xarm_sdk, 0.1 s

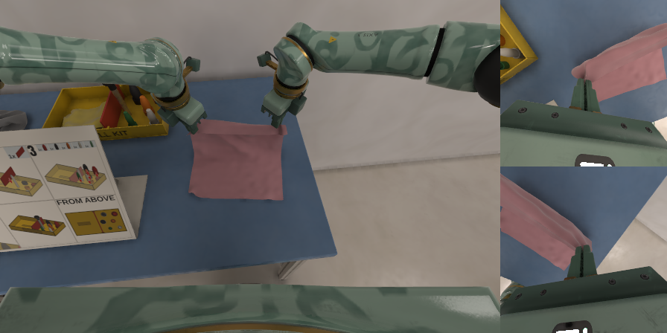R 531 -71 158, 14 8 -99, 77 -64 6, 2. L 509 149 159, 21 -4 -98, -60 -79 -10, 2. Base. Head 0 57. Camera 111 0 594, 54 0 -84, 0 -100 0
right.set_servo_cartesian([531.2, -71.0, 157.7, 176.8, -8.8, 50.8])
right.set_gripper_position(18)
left.set_servo_cartesian([508.7, 148.6, 159.1, -174.3, -11.3, -38.3])
left.set_gripper_position(17)
base.move(0.0, 0.0, 0.0)
head.move(-0.1, 57.2)

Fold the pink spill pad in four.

right.set_servo_cartesian([527.7, -71.0, 146.1, 176.8, -8.7, 49.8])
right.set_gripper_position(36)
left.set_servo_cartesian([508.3, 149.5, 147.6, -173.5, -10.7, -39.4])
left.set_gripper_position(12)
base.move(-0.2, -0.2, 0.0)
